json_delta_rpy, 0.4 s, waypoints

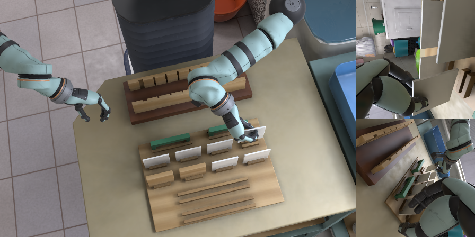R 463 -266 166, 34 -2 -94, 9 100 1, 26, tips 13 20 105, 18 58 106, 4 59 105. L 579 133 102, 3 69 -72, -100 5 0, 0, tips 13 -32 104, 17 -44 104, 4 -43 103. Base. Camera 974 -102 1232, -39 4 -92, 22 97 -5

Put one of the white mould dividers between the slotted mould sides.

{"right": {"position": {"x": -0.4, "y": 0.6, "z": 0.4}, "grip": 0.33, "thumb": {"thumb_x": -0.1, "thumb_y": -0.9, "thumb_z": 0.5}, "index": {"index_x": 0.0, "index_y": -0.1, "index_z": 0.0}, "middle": {"middle_x": 0.0, "middle_y": -0.1, "middle_z": -0.1}}, "left": {"position": {"x": -23.3, "y": -36.8, "z": 38.8}, "rotation": {"roll": -0.1, "pitch": -0.1, "yaw": -15.9}, "thumb": {"thumb_x": 0.2, "thumb_y": -14.1, "thumb_z": -5.5}, "index": {"index_x": -0.5, "index_y": 7.4, "index_z": -3.3}, "middle": {"middle_x": 0.0, "middle_y": 6.1, "middle_z": -3.4}}}
